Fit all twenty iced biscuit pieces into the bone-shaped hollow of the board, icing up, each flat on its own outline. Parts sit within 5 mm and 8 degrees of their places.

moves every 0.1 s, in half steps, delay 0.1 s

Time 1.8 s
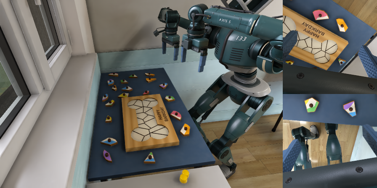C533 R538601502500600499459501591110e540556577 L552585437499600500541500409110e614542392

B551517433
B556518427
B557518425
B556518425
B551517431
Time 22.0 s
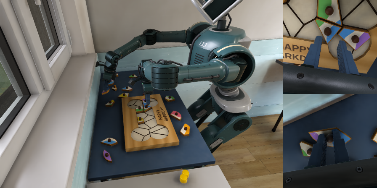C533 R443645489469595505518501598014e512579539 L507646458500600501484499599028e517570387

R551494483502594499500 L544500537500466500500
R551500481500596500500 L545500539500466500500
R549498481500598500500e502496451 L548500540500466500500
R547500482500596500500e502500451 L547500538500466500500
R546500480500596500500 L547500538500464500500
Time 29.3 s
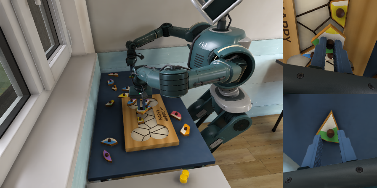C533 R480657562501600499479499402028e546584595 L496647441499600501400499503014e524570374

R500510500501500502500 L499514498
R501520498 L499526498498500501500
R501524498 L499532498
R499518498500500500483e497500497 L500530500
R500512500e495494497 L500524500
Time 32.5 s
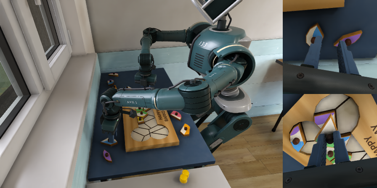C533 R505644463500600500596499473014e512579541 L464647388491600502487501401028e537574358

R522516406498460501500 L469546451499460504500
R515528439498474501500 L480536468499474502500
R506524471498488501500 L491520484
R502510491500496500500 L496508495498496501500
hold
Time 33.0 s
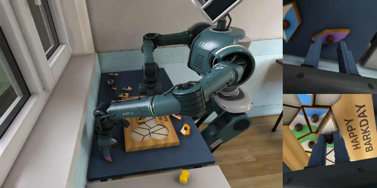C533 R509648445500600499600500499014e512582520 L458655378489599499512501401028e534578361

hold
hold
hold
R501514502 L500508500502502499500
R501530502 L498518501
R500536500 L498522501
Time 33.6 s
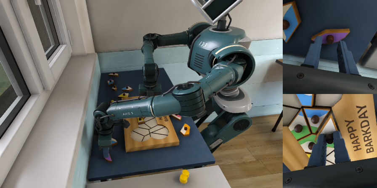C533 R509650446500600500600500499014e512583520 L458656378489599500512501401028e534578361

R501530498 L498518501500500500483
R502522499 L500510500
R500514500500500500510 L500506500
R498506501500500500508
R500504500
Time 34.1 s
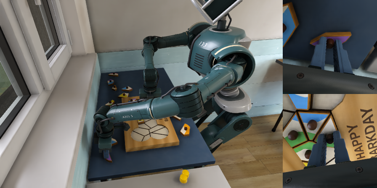C533 R509656446500600500600500499019e512586520 L457659379489599500512501401014e533580362

R500502500
hold
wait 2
R500476500 L502468499
R497454503500500500506 L503436503500502500500
R486450517500494500500 L508424519501512502500
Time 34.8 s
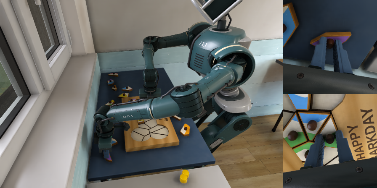C533 R509655446501600500600499499022e512586520 L458658379489599500512501401014e533579361

R474466537502484499500 L520442538500526500500e512468490
R451484567502472499500 L535458567500546500500e514470490
R435494590502464499500 L547470594500562500500
R427500605502458501500 L556484609500570500500
R424500608504456501500 L556494611500572500500
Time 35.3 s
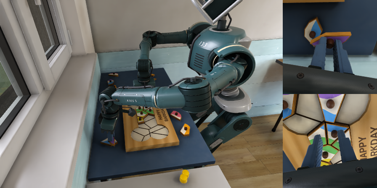C533 R500647458500600501599500516028e511581532 L464643391488599503482501402014e537572358

R422500609504456501500 L558500610499574498500e489492512
R423500607504456501500 L556500611499574498500e479492521
R423500607502456501500 L557500612500576500500e475494526
R423500605502456501500 L556500611502574499500e470498532
R423500605503456503500 L558502608502572499500e466496539
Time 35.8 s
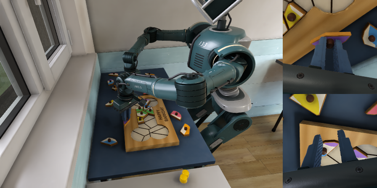C533 R480647486498600503585500553028e514580551 L479643420492599508425499434014e533570362

R423500607503454503500 L558500610500572500500
R423500607503456503500 L558500610500572500500
R425500604503456503500 L556500611499572498500
R425500604503456503500 L556502609499572498500e455500574
R425502606501456504500 L556500609502572499500e459498579
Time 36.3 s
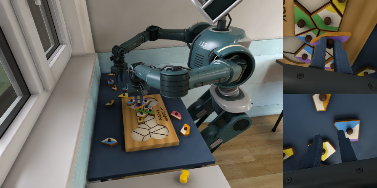C533 R459647513494600504558501581028e518580561 L494643449499599511400499494014e523570375

R425516604501456504500 L558500608502572499500e462498589
R431532596501458504500 L553502601500568500500
R445544573501468504500 L541514580500552500500
R462546549501478504500 L526526553500534500500
R482530522502488501500 L513522523502518499500
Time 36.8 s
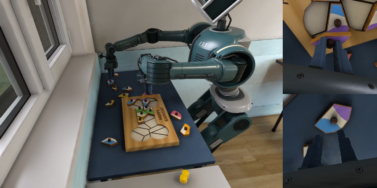C533 R440654540490599502525501597028e517587559 L509645476505599509416500554014e513572399

R493512506 L504510507
hold
hold
hold
hold
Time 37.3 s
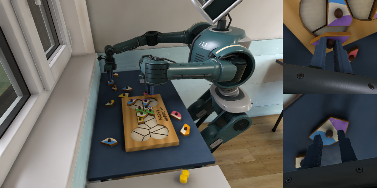C533 R439657542490599502521500598028e517588557 L510647478506599509419500558014e513573400

hold
L499500498
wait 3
R498510499498500501500 L500512500
R498520499498498501500 L499524502498500501500
R498524499 L501532502
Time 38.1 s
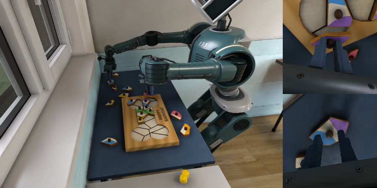C533 R439657542489599502521500598028e517588557 L510648478506599509419499558014e513574400

R499518498500498500483 L501530502
R499510498 L500520500
R500506500 L500512500500500500508
L500508500
hold
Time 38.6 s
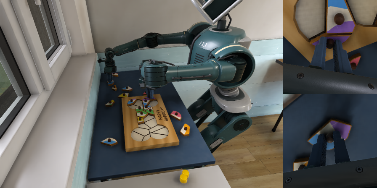C533 R438661541489599501520501598015e516591556 L510654478506599508419500558014e512577401

hold
hold
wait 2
L500478500
L499458504500500500506
L494456523498502501500e498472521
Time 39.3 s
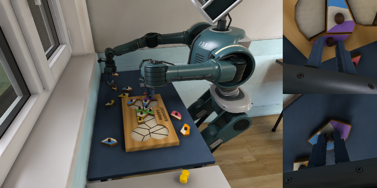C533 R438661541489599501520501598014e516591556 L510652478506599508419500558022e512577401

L489470547495506504500e494476556
L479496584493512506500
L474520608490516507500
L479542598492514507500
L487550569495510506500
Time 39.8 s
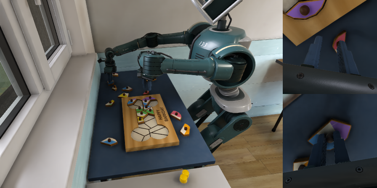C533 R439661541489599501520501598014e516590556 L505649496502600502424501565028e511575419

L491538534499506504500
hold
hold
hold
L500510500
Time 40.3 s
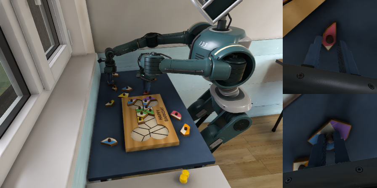C533 R439661541489599501520501598014e516590556 L504655503500600501427499568028e512580430

L500520500
L500524500e501504504
L500518500500500500483e501500504
L500512500e501504502
hold
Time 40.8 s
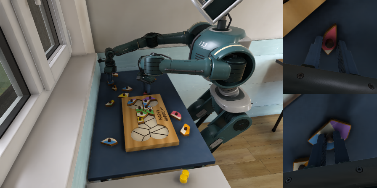C533 R439661541489599501520501598014e516590556 L504660503500600501427499568022e512581431

hold
hold
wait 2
R500468500 L500466500
R501436498500502500500 L499434496
R514424485500506500500 L500426479
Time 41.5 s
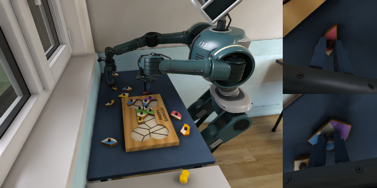C533 R438657541489599501520501598014e517590556 L504656503500600501427499568014e512580430

R533440465500508500500 L499442456
R557456441500516500500 L497456420500498500500e495462422
R578468420500522500500 L496468390500496500500e500464396
R591484406500526500500 L497484373e508472381
R593494401499526498500 L496496370499496498500
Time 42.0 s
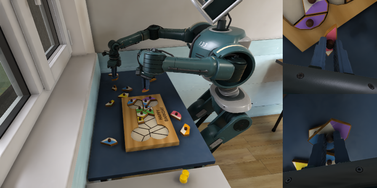C533 R452644528489599503533501594014e520580566 L504643484499600501425499567014e512570414

R592500403499526498500 L497502373
R594500403499526498500 L497502371498498501500
R594502403500526500500e489490476 L497500373498498501500e545496386
R593502401500526500500e483490465 L496500370498496501500e555494392
R592500402498526501500e480494454 L497500371499496498500e563498397
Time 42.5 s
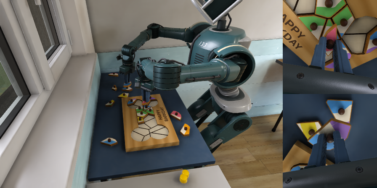C533 R476644503490599505554501584014e520578565 L503643451499600501424499565014e519568383

R593500401498526499500 L497500371e573506397
R592500403499526498500 L497500371500498500500e581506407
R592500403500526500500 L497502373498496501500
R591500406500526500500 L498500375
R588500411500526500500 L497502380499498498500
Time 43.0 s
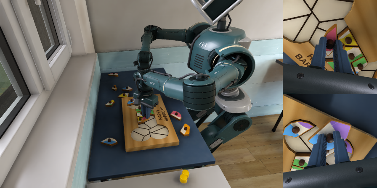C533 R501644478492599507572501570014e514577550 L502643418499600501422499563014e539569357

R569516429499520498500 L498516404500498500500
R544528453498514501500 L499528440
R519522480 L498522473
R507510494 L499510490
R500500500
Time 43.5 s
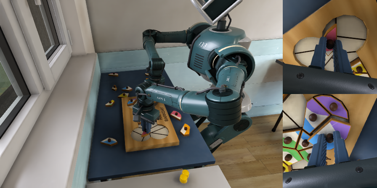C533 R514648465493599508580501560014e512580535 L501647400499600501421499562014e553574347

hold
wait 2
L501500502
L499500502
L499500502
hold
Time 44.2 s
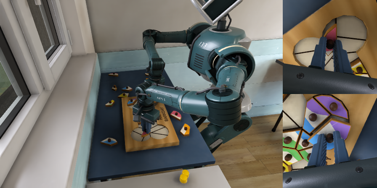C533 R514648465493599508580501560014e512580535 L501647400499600501421499562014e553574347

hold
R500514500501500498500 L502514499500498500500
R500528500 L503526497
R500534500 L501534498e496504501
R500530500 L500530500e491502505
R500522500 L500522500
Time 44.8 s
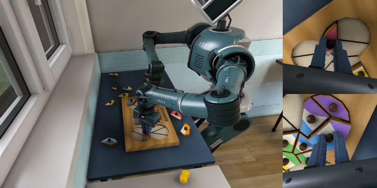C533 R514652465494599508580500560014e512583534 L502651400499600501421499561014e552575347

R500514500500500500510 L500514500500500500508
R500508500500500500508 L502508499
hold
R500502500 L500500500
hold
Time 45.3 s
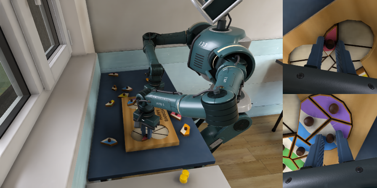C533 R514656465494599508580500560022e512584534 L502655400499600501421499561022e551576348

hold
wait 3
R500476500 L500478500
R497456503500500500506 L503458503502502499506
R486452517500502500500 L515454514502510499500
R472468538499506498500 L530468531501520498500
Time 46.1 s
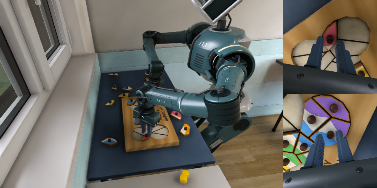C533 R513650465494599508580500560022e512582534 L502649400499600502422498562027e553575347

R447482566497512497500 L552482555501534498500
R427494591495516497500 L573492576503548497500
R418500604495520497500 L585498587503554495500e466490521
R415502607495520497500 L586500591502556493500e449486532
R417502606495520497500 L585500589502556493500e439488541
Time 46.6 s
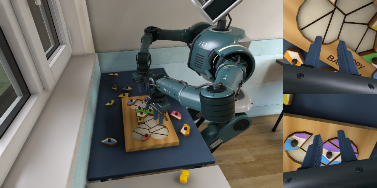C533 R497647485497600505587500549028e515580553 L519646417503600503450499586028e550573349

R417504606493518498500 L585504589502556493500e428492553
R417514604493518498500 L585516589502556493500e417504571
R421528599495518497500 L582532584502552493500e413516587
R439544577498514499500 L563544565503542495500e430528580
R459548550498510501500 L542546544501528496500e449532561
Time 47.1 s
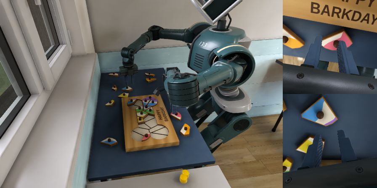C533 R476651512500600500594500534028e522582569 L540651440509600500496500600028e530573365

R482534524 L521530521501512498500e476520532
R494514508
hold
L499500498500500500500
L498500501
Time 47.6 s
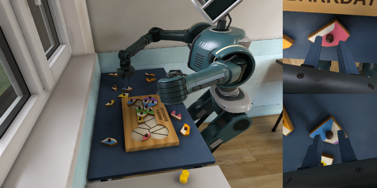C533 R472657517500600500595500531028e523585570 L544656444510599500504499600028e523577374

hold
R499506498 L500504500
R497516497 L499514498
R497522497499500498500 L499520498
R499518498 L499520498
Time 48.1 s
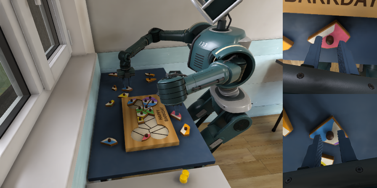C533 R471659516500600500595500531028e522587569 L544658443510599500505500600028e523578374

R502514499498500501483 L500514500501500502483
R500508500 L500508500
R500504500500502500500
hold
hold
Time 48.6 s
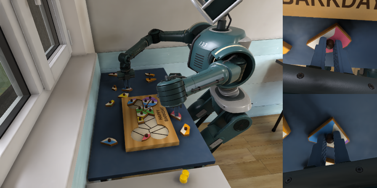C533 R472661516500600499595500531014e522588569 L544660443510600500505499600014e523579374

L500502500
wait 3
R501466502 L500468500
R500434500500498500500 L499434498500496500500
R502422493500490500500 L492424494500484500500
R509442483500480500500 L483442486499466498500
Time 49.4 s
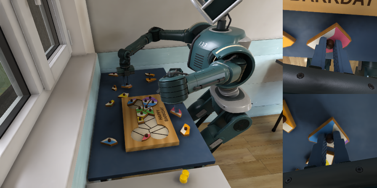C533 R472653516500600499595500532014e523585570 L544651443509600500503499600014e524575373

R512456469500466500500 L466458477499440498500
R516468457500452500500 L454470466500418500500e552484443
R519482452502446499500 L449484461500408500500
R521494452500444500500 L448496459500406500500
R521500452500444500500 L446500460500404500500
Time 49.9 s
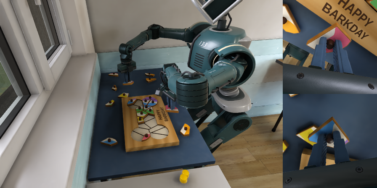C533 R476644506500600500577500564014e521580567 L534643436508599507442499582014e535570361

R521502452500446500500 L446500460500404500500
R521500452500446500500 L446500460500404500500e538502474
R521500452499444498500e488494472 L446502458500402500500e534500479
R520500454500444500500 L446500460500404500500
R519500452500446500500 L446500460500404500500
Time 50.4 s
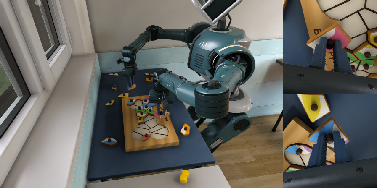C533 R481644494500600499536500593014e518580561 L520643425501599511400500509014e546572351

R521500452500446500500 L448500459498404501500
R521500452500444500500 L446500460498404501500
R521500452500444500500 L446500460500404500500e507496496
R519500452500444500500 L446500460500402500500e502492499
R519500452500446500500 L446500460501402502500
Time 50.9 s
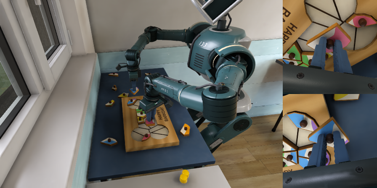C533 R487644482500600500487500599014e515580552 L506643414492599508429500430014e551573348

R521500452500446500500 L448500459500404500500
R521506452500446500500 L448504459500406500500
R518514457498448501500 L451510462500410500500
R515520466498460501500 L462518472501428502500e486500508
R510520478500474500500 L478522482501454502500
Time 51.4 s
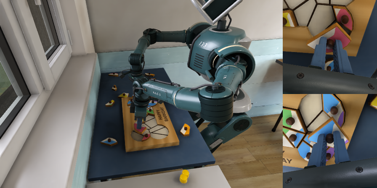C533 R492646470500600499443501582014e513581543 L492644404489599501504501400014e549573350

R505512488500486500500 L489514491498478501500
L497506497
R500500500 L498500501500500500500
L500500500
R500502500 L500502500
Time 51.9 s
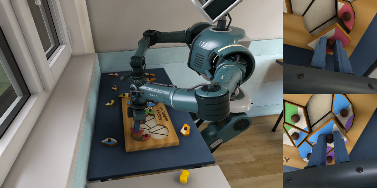C533 R493648468500600499436501577014e512582541 L490647403489599499519501402014e547573351

R500514500 L500512500
R502528499 L500524500
R501534498 L499532498
R500530500 L499530498
R500522500 L500522500
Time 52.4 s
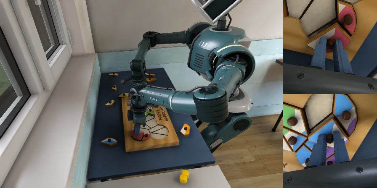C533 R493653467500600499436501577014e512585540 L490652402489599499519501402014e546575351

R500514500500502500508 L502514499500500500508
R500506500 L500506500
R500504500 L500504500
hold
hold
hold
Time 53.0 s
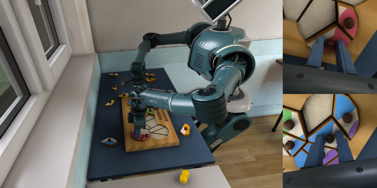C533 R493656467500600499437501578022e512586540 L490655402489599499519501402022e546576351

hold
hold
hold
L502502499
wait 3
R500478500 L500480500
R498456501500500500506 L502460499500500500506
R482450503500510500500 L509452495500500500500
R460464506499522502500 L519464488501500498500
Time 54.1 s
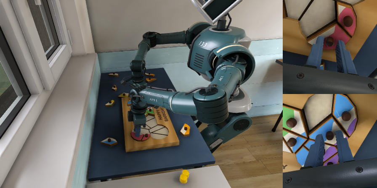C533 R493652467500600499437501578023e512584540 L490651402489599499518501402027e547575351

R428482509499540502500 L535482479501500496500
R404494514497556505500 L550494470502500493500
R390500516498566507500 L557498466502500491500
R384502518498568509500 L558494464502500491500
R386518517498566509500 L559482466502500491500
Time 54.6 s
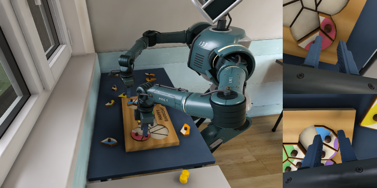C533 R473647470496600498471500596028e512583537 L500646396493600500519501402028e557575345

R392534516498562509500 L557472466502500493500
R418544512500548506500 L543474477500500494500
R444544508501534504500 L528484483
R472530504501518504500 L512492492
R490514501
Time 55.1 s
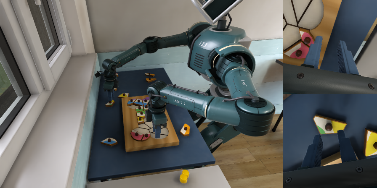C533 R450655474491600501518500598028e513588520 L512641389498600501519501402028e570577340

hold
hold
hold
hold
R498510501
R496520501
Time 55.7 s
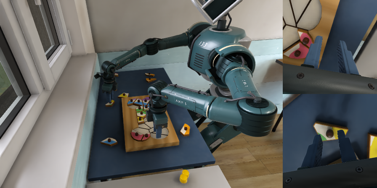C533 R448657474490599502521500598028e513590518 L513640389498600501519501402028e571577340

R498524499500498500500
R499518498500498500483
R500510500
R500506500
hold
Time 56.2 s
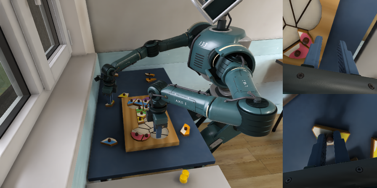C533 R448661474490599502520500598015e514592516 L513640389498600501519501402028e571577340

hold
R500468500 L490502501
R500436500500504500500 L478506504
R507424496500516500500 L461510508501502502500e466486510
R519442488500532500500 L448514509
R533456478500556500500 L440516510499502504500
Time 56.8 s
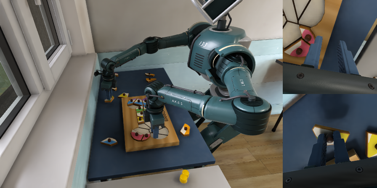C533 R449651474490599502524500597014e513586519 L509642390498600501518501402028e567576341

R543468470500576500500 L440518510
R552484464500588500500 L438514510499502504500
R553496461500592500500 L438514510499502504500
R554500463499594498500 L438508510499502504500
R552500464499592498500 L439504512499502504500
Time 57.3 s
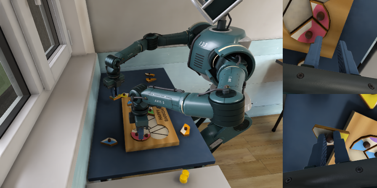C533 R460644466493599508578501562014e512582519 L493645392495600500516501401028e553574347

R554500463500592500500 L439500512499502504500e456492528
R552500464500592500500 L439500512499502504500e457490530
R552500464500592500500 L438498510499502504500
R552500464500592500500 L440500510
R552500464500592500500 L440500510499502504500
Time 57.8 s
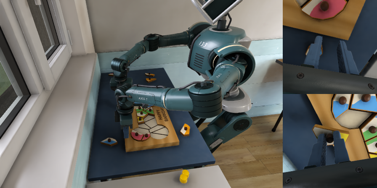C533 R475644456503600509597500477014e513582514 L475646396492600500515501401028e540573356

R551500462499594498500 L439504512
R553500461499594498500 L439526512499502504500
R554500463502592499500 L442548509
R552500464502592499500 L456548507499502502500
R551500462500594500500 L470532505
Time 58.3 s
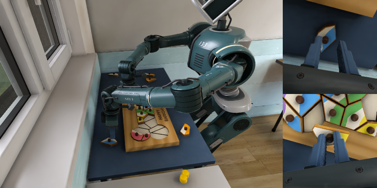C533 R487644447509599505556499417014e514583512 L461651398490599500513501401028e531577364

R552500464500592500500 L486514502
R552502464500592500500e499494498 L496506501501500502500
R550506464500590500500e499498498 Le501496496
R547510467500586500500e501504496
R536518475499568498500e501508498 L500498500
